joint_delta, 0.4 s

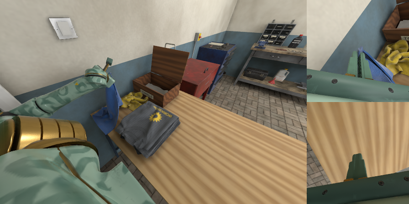R joints 63 73 -66 142 97 -103 10, 358 -274 975, 26 2 -96, 96 -1 26, 0. L joints -42 61 57 131 41 -92 45, 365 635 1124, 55 76 -35, 36 -59 -72, 4. Torso joints 344. Base. Head 42 40. Camera 127 57 1390, 57 51 -64, 67 -74 0

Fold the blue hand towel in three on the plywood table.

L500500499500500500500498 B500500500
